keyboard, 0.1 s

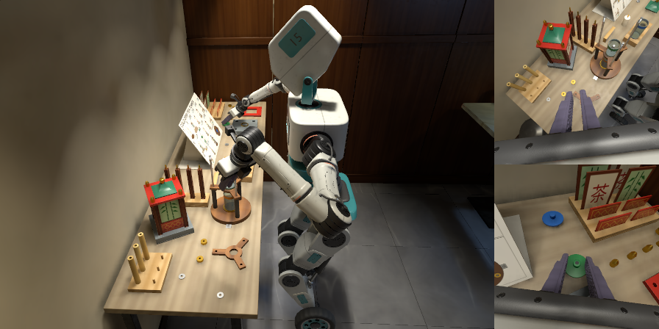R -169 1030 2032, -59 71 39, 55 0 83, 36. L -91 692 907, -33 86 38, 75 0 66, 15. Base. Camera 1060, -2 56 83, 100 3 0

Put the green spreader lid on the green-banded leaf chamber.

-
